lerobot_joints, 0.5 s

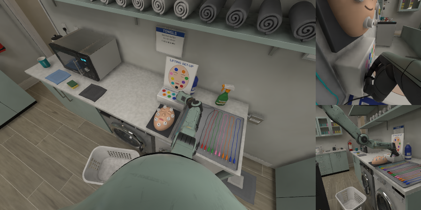R joints 19 34 45 64 -42 -143, 842 -131 85, 77 -27 -58, 35 94 3, 0, tips 21 44 128, 24 67 132, 8 54 75, -13 51 68. Torso joints 839. Base. Camera 106 8 911, 60 7 -80, 11 -99 0
{"j1.pos": 19.0, "j2.pos": 33.7, "j3.pos": 44.6, "j4.pos": 63.9, "j5.pos": -42.0, "j6.pos": -143.4, "grip.pos": 0, "thumb_x.pos": 21.3, "thumb_y.pos": 43.9, "thumb_z.pos": 128.2, "index_x.pos": 24.4, "index_y.pos": 67.5, "index_z.pos": 131.6, "middle_x.pos": 8.4, "middle_y.pos": 53.7, "middle_z.pos": 75.4, "ring_x.pos": -13.3, "ring_y.pos": 51.1, "ring_z.pos": 67.8, "t1.pos": 838.7, "forward.pos": 0.0, "left.pos": 0.0, "turn_left.pos": 0.0}

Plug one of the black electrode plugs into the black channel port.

{"j1.pos": 19.0, "j2.pos": 33.0, "j3.pos": 46.9, "j4.pos": 62.3, "j5.pos": -42.7, "j6.pos": -141.4, "grip.pos": 0, "thumb_x.pos": 21.3, "thumb_y.pos": 42.9, "thumb_z.pos": 128.3, "index_x.pos": 24.4, "index_y.pos": 68.5, "index_z.pos": 131.7, "middle_x.pos": 8.3, "middle_y.pos": 53.8, "middle_z.pos": 75.3, "ring_x.pos": -13.3, "ring_y.pos": 51.2, "ring_z.pos": 67.7, "t1.pos": 839.0, "forward.pos": 0.0, "left.pos": 0.0, "turn_left.pos": 0.0}
